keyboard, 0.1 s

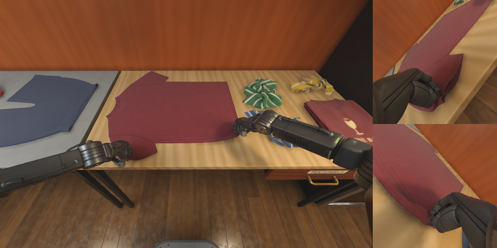R 246 589 460, -1 100 1, -30 -1 95, 0, tips 14 38 102, 19 50 105, 3 48 104, -11 44 102, -24 45 92. L -251 589 333, 0 100 1, -20 1 -98, 0, tips 13 -41 101, 19 -49 105, 4 -47 104, -10 -44 102, -23 -46 92. Base. Head 0 49. Camera 1381, 0 75 66, 100 0 0

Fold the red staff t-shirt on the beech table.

R> r3 s2 L> r3 s3 k1 middle 0 2 0
